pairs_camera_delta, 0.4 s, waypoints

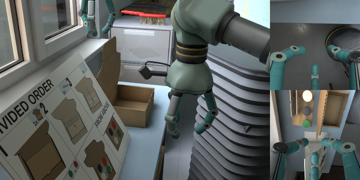R -114 -178 811, -1 92 40, 81 24 -53, 33, tips 0 -25 147, 21 12 146, -22 12 147. L 107 77 594, -1 91 40, -32 -39 86, 51, tips 0 39 147, 28 -16 147, -26 -15 147. Base. Camera 1199, 2 -91 -41

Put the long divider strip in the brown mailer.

R: position x=-82 y=+39 z=+86 rotation rx=+0.4 ry=-12.6 rz=-5.0 grip=+1 thumb thumb_x=+0 thumb_y=+0 thumb_z=+0 index index_x=-1 index_y=+0 index_z=+0 middle middle_x=+0 middle_y=+0 middle_z=+0 | L: position x=-1 y=+0 z=+1 rotation rx=+0.1 ry=-0.1 rz=+0.2 grip=-12 thumb thumb_x=+0 thumb_y=-10 thumb_z=+0 index index_x=-4 index_y=+2 index_z=+0 middle middle_x=+2 middle_y=+1 middle_z=+0 | base forward=+0 left=+0 turn_left=+0.0
